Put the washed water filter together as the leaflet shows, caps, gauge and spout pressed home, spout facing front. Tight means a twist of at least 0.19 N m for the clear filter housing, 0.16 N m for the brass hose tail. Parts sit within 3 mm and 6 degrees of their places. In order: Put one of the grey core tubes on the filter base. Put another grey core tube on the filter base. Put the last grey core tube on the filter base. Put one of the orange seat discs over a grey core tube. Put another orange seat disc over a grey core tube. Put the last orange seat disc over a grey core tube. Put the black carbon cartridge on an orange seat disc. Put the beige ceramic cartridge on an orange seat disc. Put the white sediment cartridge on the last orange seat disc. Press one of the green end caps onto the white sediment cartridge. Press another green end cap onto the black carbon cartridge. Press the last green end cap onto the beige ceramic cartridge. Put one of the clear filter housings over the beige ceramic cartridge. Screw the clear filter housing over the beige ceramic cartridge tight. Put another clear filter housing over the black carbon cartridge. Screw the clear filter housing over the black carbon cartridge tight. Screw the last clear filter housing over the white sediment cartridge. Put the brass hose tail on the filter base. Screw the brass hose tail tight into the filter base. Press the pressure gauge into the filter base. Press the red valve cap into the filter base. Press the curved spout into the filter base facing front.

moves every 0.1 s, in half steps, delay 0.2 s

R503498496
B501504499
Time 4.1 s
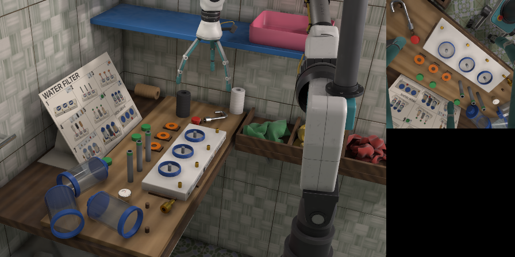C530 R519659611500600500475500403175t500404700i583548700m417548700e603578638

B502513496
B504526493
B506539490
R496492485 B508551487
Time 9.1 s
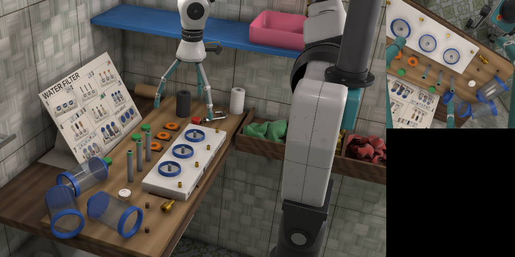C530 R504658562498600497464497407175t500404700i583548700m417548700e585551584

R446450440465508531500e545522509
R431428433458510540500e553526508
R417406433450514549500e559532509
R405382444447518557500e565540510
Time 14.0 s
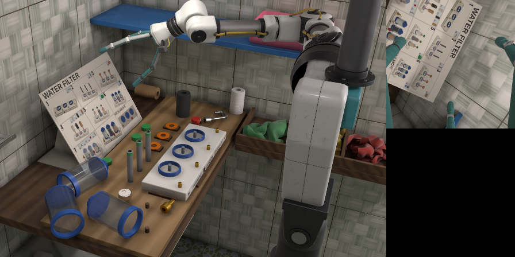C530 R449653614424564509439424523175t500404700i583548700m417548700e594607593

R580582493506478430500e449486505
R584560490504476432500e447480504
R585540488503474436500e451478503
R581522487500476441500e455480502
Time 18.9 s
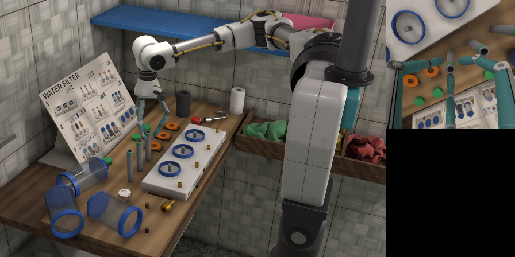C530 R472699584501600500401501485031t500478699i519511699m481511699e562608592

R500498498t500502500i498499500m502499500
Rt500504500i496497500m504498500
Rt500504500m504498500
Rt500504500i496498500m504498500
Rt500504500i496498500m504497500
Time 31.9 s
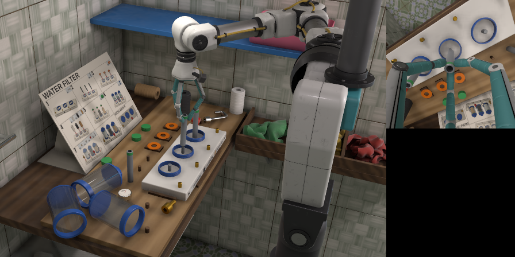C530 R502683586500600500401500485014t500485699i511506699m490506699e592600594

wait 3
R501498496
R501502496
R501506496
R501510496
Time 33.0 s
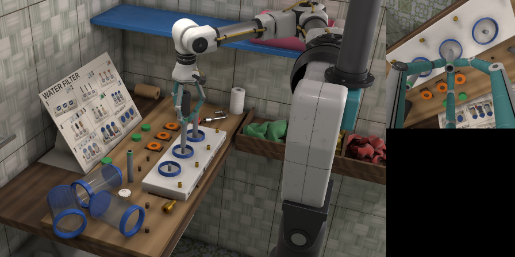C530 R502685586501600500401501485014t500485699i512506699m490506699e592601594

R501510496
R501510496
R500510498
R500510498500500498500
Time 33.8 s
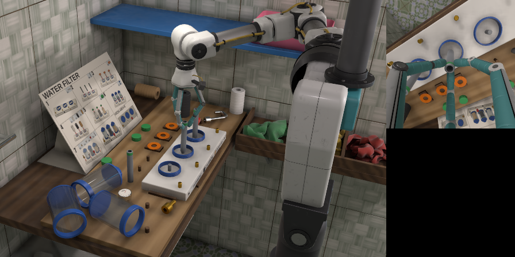C530 R501690587502600500401502485014t500485699i512506699m490506699e590602594

R500502498
Rm507493497
hold
hold
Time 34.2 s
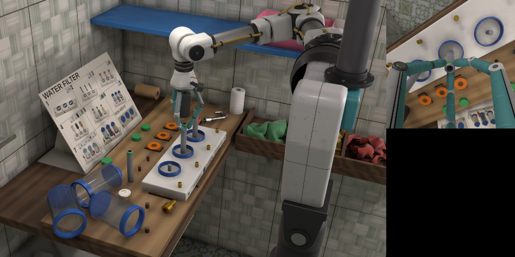C530 R501691587503600500401503485014t500485699i512506699m490506699e590602594

Rt500505498i495496498m504497498
Rt500501500i501500500m500501500
Rt500499500m499501500
R500494498t500498500i502501500m499501500
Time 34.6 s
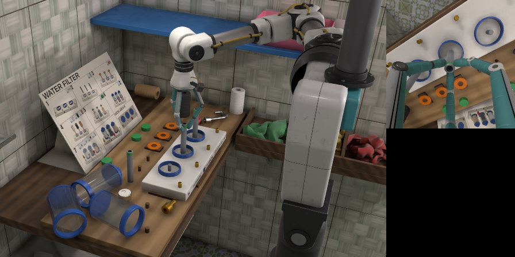C530 R501691587503600500401503485014t500484699i512506699m489506699e589602594

R500476498t500498500i502501500m498501500
R499454496t500497500i502501500m498501500
R493442491t500495500i505503500m493504500e502484500
R483444481t500497500e486482502
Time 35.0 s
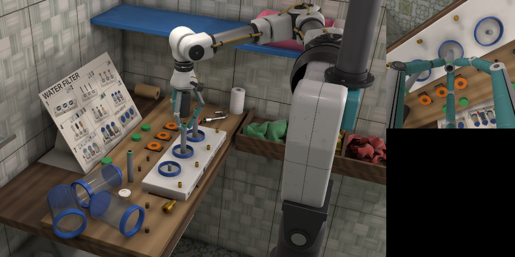C530 R501689587503600500401503485020t500482699i514508699m487507699e590601594

R457456461i504503500e461492502
R432470440e433502502
R411486420500500502500e407510499
R398498410e394510495
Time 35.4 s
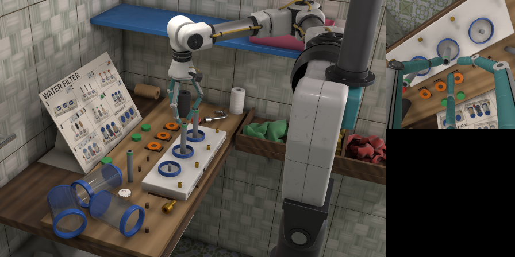C530 R497681583502600500401502485031t500478699i519511699m481511699e584600594

R394512408502500502500
R392522409502500502500
R397532414
R404538421
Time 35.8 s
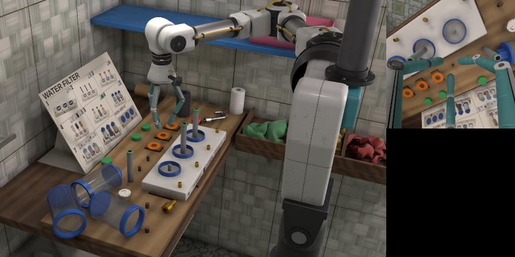C530 R480681569502600500401502485031t500478699i520511699m481511699e564602593

R422536436
R440530451499500504500
R466518471t500499500
R486508486
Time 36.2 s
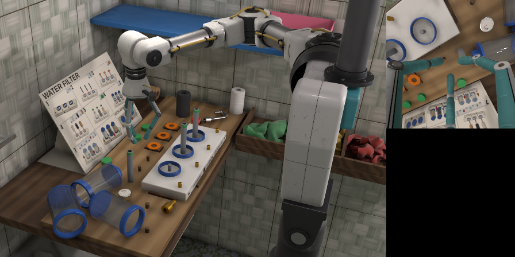C530 R464688556502600500401502485031t500478699i520511699m481511699e547607587

hold
hold
hold
R503514496
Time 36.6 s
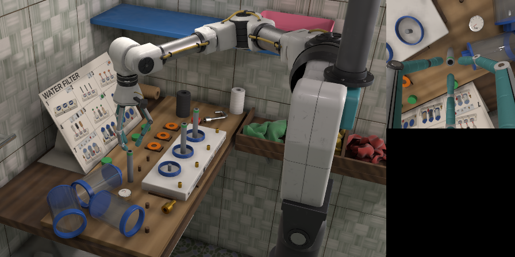C530 R460690554500600500401500485032t500477699i520511699m481511699e546608587

R503532496e498508498
R502548498
R500548498
R500534498
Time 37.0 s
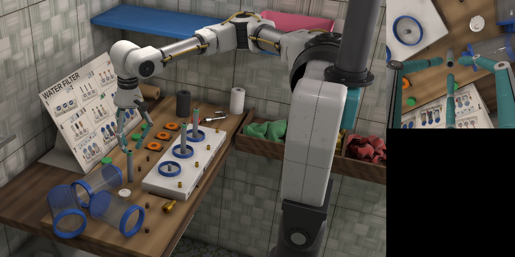C530 R461694554500600500401500485032t500477699i520511699m481511699e545609586

hold
hold
hold
R503498496
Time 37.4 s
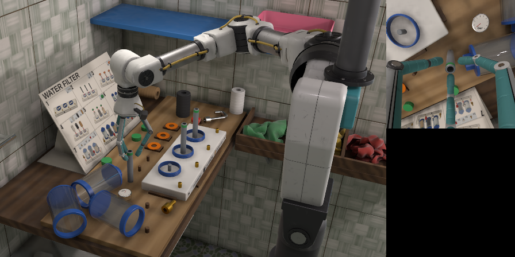C530 R460699554500600500401500485032t500477699i520511699m481511699e545610586

hold
Rt500504500i496498500m504498500
hold
Rt500504500
Rt500504500i496498500m504498500
Rt500504500i496498500m504498500
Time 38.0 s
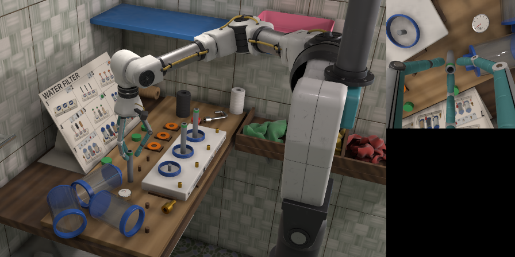C530 R461699554500600500401500485024t500481699i516509699m485509699e545611586

Rt500504500i496498500m503498500
Rt500504500i496498500m504498500
Rt500501499i498498499m502498499
Rt500506498i492494497m509495497
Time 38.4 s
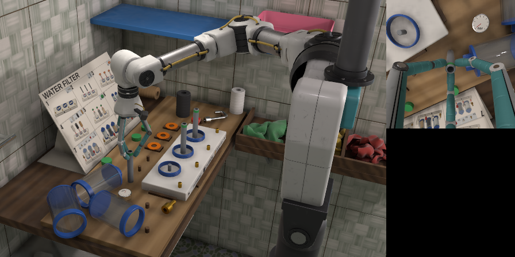C530 R461699554500600500401500485017t500485699i513508700m487508700e545611586

Rt500511496i485491494m515491494
R500484498t500513495i483491493m516491493
R500462498
R508440499t500512496i485490493
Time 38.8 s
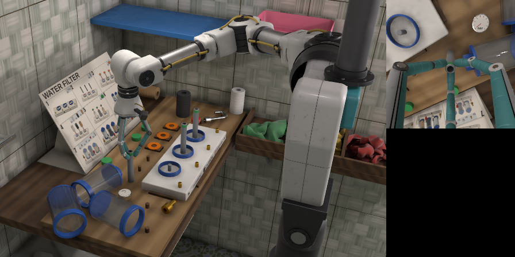C530 R461699554500600500401500485013t500486699i511507699m490506699e545610586

R522428499i485489493m514491494
R552426504
R585434510
R613448514500500498500
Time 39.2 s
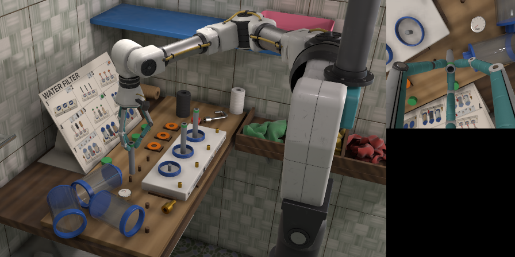C530 R464688555500600500401500485013t500486698i511507699m490506699e549606588

R627466518
R616484519e610482522
R591500515e593486516
R559506509
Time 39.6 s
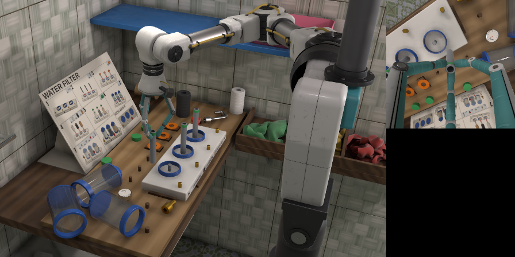C530 R483682558500600500401500485013t500486698i511507699m490506699e567603593

R534506503i486488493
R516502500
hold
hold
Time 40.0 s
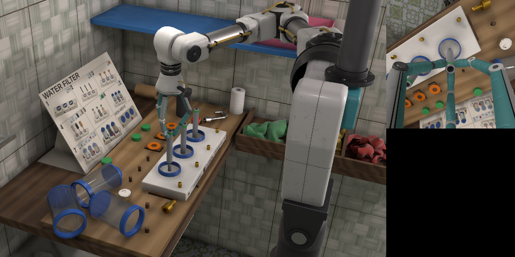C530 R491683560501600500401500485013t500486698i511507699m490506699e575602594

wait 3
R498498498
R498502498
R498506498
R501508496
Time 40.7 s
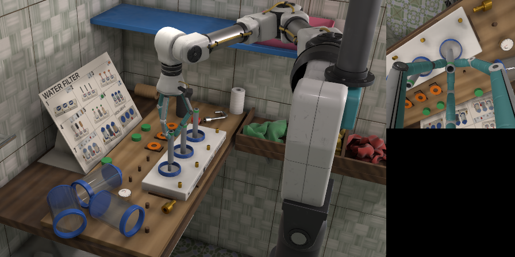C530 R491683560501600500401501485013t500486698i511507699m490506699e575602594

R501510496
R501510496
R500512498
R500512498
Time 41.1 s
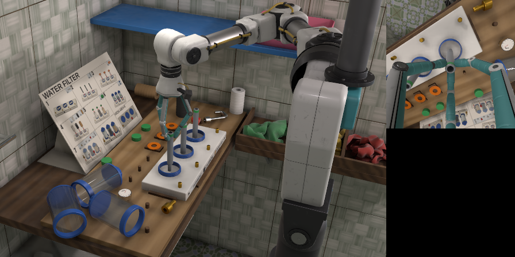C530 R491685560501600500401501485013t500486698i511507699m490506699e575603594

R501512496
R501510496i486488493m513490494
R501510496
R502510498500500502500
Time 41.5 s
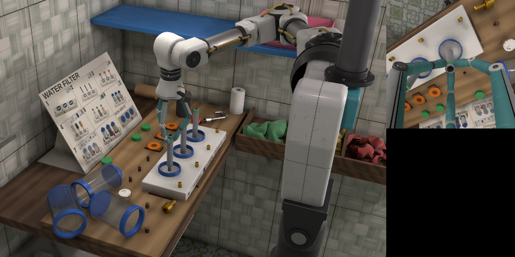C530 R491687560501600500401501485013t500486698i511507699m490506699e574603594

R504510499
R504510501498500502500
R504510501498500502500
R502508500
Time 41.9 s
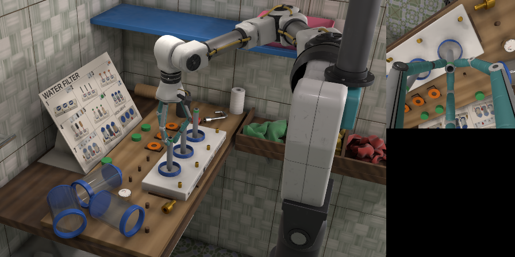C530 R491689560500600500401500485013t500486699i511506699m490506699e575604594

R502504498
hold
hold
hold
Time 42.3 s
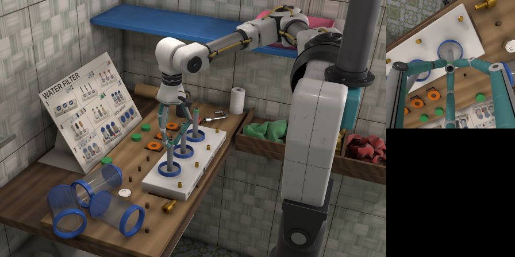C530 R491691560500600499401499485013t500486699i511506699m490506699e576605594

Rt500506498i493494497m507495497
Rt500500501i500500501m500500501
Rt500499500i501500500m499501500
R500494498t500499500i501501500m499501500
R500474498t500498499i501501499m498501499
R498454500t500498500i502501500m498501500
R491446509t500491500i508504500m491505500
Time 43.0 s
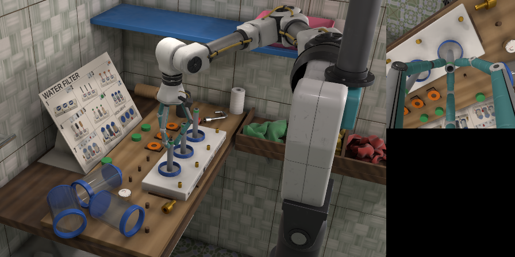C530 R491690560500600499401500485018t500483699i513508699m488507699e576604594

R478458525500498500500t500486501i513507501m487508501
R457488556500488500500t500482500i516509500m483510500
R441516586500476500500t500485500i515509500m485509500
R436544608502466500500e462512495
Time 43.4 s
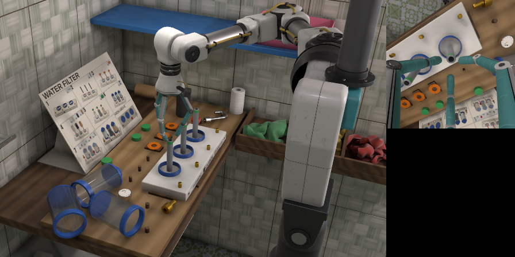C530 R488683564499600499401499483048t500468699i526515700m474515699e575602594

R440564619502462500500e458514494
R450578622504460501500
R458590619504458501500
R467598612504458501500
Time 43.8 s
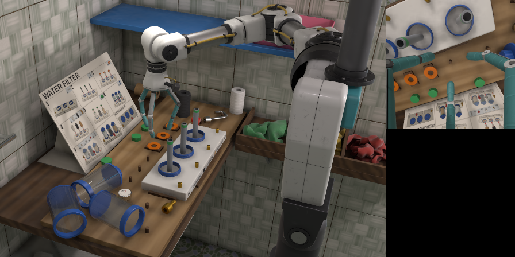C530 R477693584501600498407500463068t500459699i535520699m465520699e567605593

R477602602504460501500
R488592579504468503500
R494574554504476503500
R500544528502484502500
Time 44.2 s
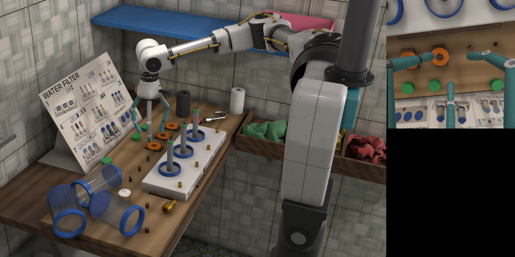C530 R472710602501600499418500443068t500459699i535520699m465520699e560611591

R501520510502492500500
hold
hold
hold
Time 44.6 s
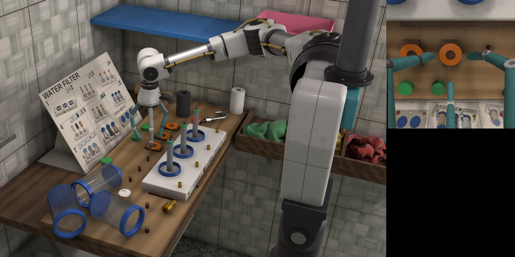C530 R472716606501600500422500437068t500459699i535520699m465520699e558614590

R502508498
R502520498
R502528498
R501528496
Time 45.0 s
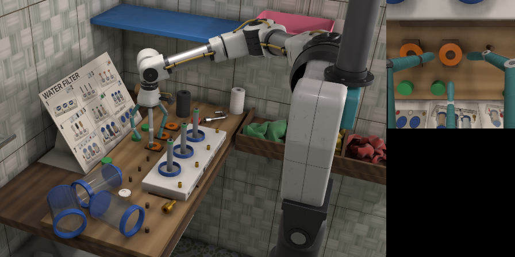C530 R472718606501600500422501437068t500459699i535520699m465520699e558614590

R501518496
hold
hold
hold
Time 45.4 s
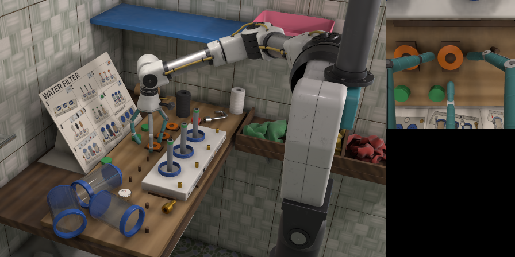C530 R472722606501600500422501437068t500459699i535520699m465520699e557616589

Rt500507500i493496500
hold
Rt500507500
Rt500504500i494496500
Rt500505501
